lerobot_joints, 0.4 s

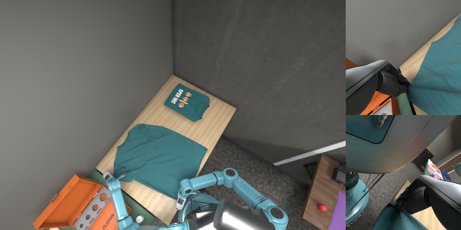R joints 60 -16 -90 83 80 -71 -51, 187 197 52, 0 0 -100, -81 58 0, 0, tips 13 40 124, 21 46 124, 4 47 124. L joints 2 56 19 86 32 -68 41, 423 661 75, 1 1 -100, -62 -78 -1, 0, tips 11 -44 124, 23 -51 126, 4 -48 125. Torso joints 291. Base. Camera 246 220 1385, 42 -4 -91, -14 -99 -2
{"right_j1.pos": 60.3, "right_j2.pos": -16.0, "right_j3.pos": -89.9, "right_j4.pos": 83.2, "right_j5.pos": 80.4, "right_j6.pos": -71.2, "right_j7.pos": -50.7, "right_grip.pos": 0, "right_thumb_x.pos": 13.5, "right_thumb_y.pos": 39.6, "right_thumb_z.pos": 123.9, "right_index_x.pos": 21.5, "right_index_y.pos": 45.9, "right_index_z.pos": 124.2, "right_middle_x.pos": 3.7, "right_middle_y.pos": 46.5, "right_middle_z.pos": 124.5, "left_j1.pos": 2.0, "left_j2.pos": 56.2, "left_j3.pos": 19.2, "left_j4.pos": 86.1, "left_j5.pos": 31.7, "left_j6.pos": -68.0, "left_j7.pos": 40.6, "left_grip.pos": 0, "left_thumb_x.pos": 11.4, "left_thumb_y.pos": -43.6, "left_thumb_z.pos": 123.8, "left_index_x.pos": 22.7, "left_index_y.pos": -51.1, "left_index_z.pos": 126.0, "left_middle_x.pos": 4.3, "left_middle_y.pos": -48.3, "left_middle_z.pos": 124.7, "t1.pos": 290.7, "forward.pos": 0.0, "left.pos": 0.0, "turn_left.pos": 0.0}

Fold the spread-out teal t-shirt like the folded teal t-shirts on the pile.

{"right_j1.pos": 61.6, "right_j2.pos": -14.1, "right_j3.pos": -88.3, "right_j4.pos": 85.5, "right_j5.pos": 81.1, "right_j6.pos": -72.2, "right_j7.pos": -49.6, "right_grip.pos": 0, "right_thumb_x.pos": 20.6, "right_thumb_y.pos": 79.0, "right_thumb_z.pos": 100.9, "right_index_x.pos": 16.5, "right_index_y.pos": 20.7, "right_index_z.pos": 108.8, "right_middle_x.pos": 5.0, "right_middle_y.pos": 34.4, "right_middle_z.pos": 116.9, "left_j1.pos": 5.6, "left_j2.pos": 57.7, "left_j3.pos": 17.0, "left_j4.pos": 88.9, "left_j5.pos": 31.9, "left_j6.pos": -71.0, "left_j7.pos": 41.2, "left_grip.pos": 0, "left_thumb_x.pos": 21.0, "left_thumb_y.pos": -82.5, "left_thumb_z.pos": 99.4, "left_index_x.pos": 17.5, "left_index_y.pos": -21.4, "left_index_z.pos": 109.1, "left_middle_x.pos": 5.4, "left_middle_y.pos": -36.2, "left_middle_z.pos": 117.6, "t1.pos": 290.7, "forward.pos": 0.0, "left.pos": 0.1, "turn_left.pos": 0.0}
